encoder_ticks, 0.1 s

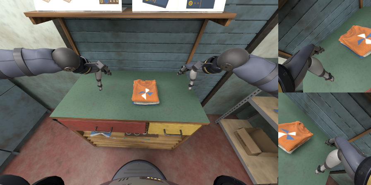R joints 86 69 -74 119 70 -67 41, 531 -252 1003, 10 6 -99, 97 23 11, 96, tips 15 -12 123, 21 103 125, 4 106 125, -13 107 122, -28 104 102. L joints 126 55 -121 121 70 -53 63, 530 186 1002, 9 -6 -99, -97 21 -10, 96, tips 15 12 123, 21 -103 125, 4 -106 125, -13 -107 122, -28 -103 103. Torso joints 621. Base. Head 0 47. Camera 130 0 1332, 68 0 -73, 0 -100 0
3032,2830,1210,3406,2841,1290,2518,96,15,-12,123,21,103,125,4,106,125,-13,107,122,-28,104,102,3482,2677,674,3426,2849,1449,2762,96,15,12,123,21,-103,125,4,-106,125,-13,-107,122,-28,-103,103,621,0,0,2048,2047,2582

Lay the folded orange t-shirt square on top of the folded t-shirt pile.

3031,2833,1211,3408,2844,1290,2515,96,15,-13,123,21,106,125,4,106,125,-13,107,122,-28,104,102,3485,2683,674,3429,2851,1447,2757,96,15,12,123,21,-106,124,4,-106,126,-13,-107,122,-28,-104,102,621,0,0,2048,2046,2582
